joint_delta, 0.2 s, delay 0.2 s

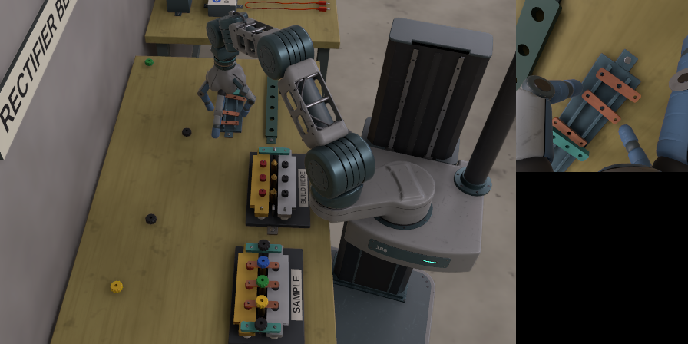R joints 62 69 47 71 0 62 -45, -180 -514 34, 0 0 -100, 8 -100 0, 79, tips 0 -48 158, 124 0 138, 0 49 158, -124 0 138. Torso joints 587. Base. Camera 960 -83 1122, -64 -19 -75, -30 96 1

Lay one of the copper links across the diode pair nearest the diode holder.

R500500503500500497501483t500510500i500500500m500491500r500500500 B500500500
